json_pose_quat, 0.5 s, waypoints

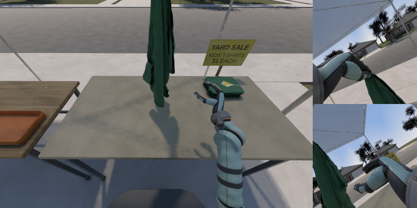R 485 -182 288, 73 68 5, 62 -69 38, 43, tips 13 12 104, 17 67 105, 4 68 105. L 630 -12 609, 62 -20 -76, -79 -23 -57, 0, tips 11 -34 105, 18 -40 105, 3 -42 106. Base. Head 0 41. Camera 131 -1 587, 68 0 -74, 0 -100 0
{"right": {"position": [0.485, -0.182, 0.288], "rotation": [0.131, -0.581, -0.373, -0.711], "gripper": 0.043, "thumb": [0.013, 0.012, 0.104], "index": [0.017, 0.067, 0.105], "middle": [0.004, 0.068, 0.105]}, "left": {"position": [0.630, -0.012, 0.609], "rotation": [0.130, -0.716, 0.606, -0.320], "gripper": 0.000, "thumb": [0.011, -0.034, 0.105], "index": [0.018, -0.040, 0.105], "middle": [0.003, -0.042, 0.106]}, "base": [0.000, 0.000, 0.000], "head": [-0.001, 0.722]}

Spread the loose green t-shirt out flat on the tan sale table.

{"right": {"position": [0.488, -0.180, 0.279], "rotation": [0.169, -0.597, -0.308, -0.722], "gripper": 0.044, "thumb": [0.013, 0.011, 0.104], "index": [0.017, 0.067, 0.106], "middle": [0.004, 0.067, 0.105]}, "left": {"position": [0.628, -0.014, 0.612], "rotation": [0.152, -0.757, 0.555, -0.309], "thumb": [0.019, -0.072, 0.081], "index": [0.014, -0.017, 0.090], "middle": [0.004, -0.027, 0.097]}}
